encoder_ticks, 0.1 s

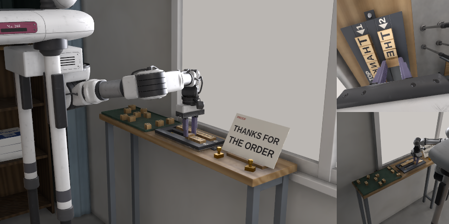R joints 77 102 -92 113 100 -83 126, 666 -153 44, 0 0 -100, -100 0 0, 31. Torso joints 681. Base. Camera -407 -1441 564, 58 77 -25, 80 -60 0
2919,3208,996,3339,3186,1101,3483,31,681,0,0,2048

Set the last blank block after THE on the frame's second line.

2919,3202,988,3339,3177,1105,3483,21,681,0,0,2048
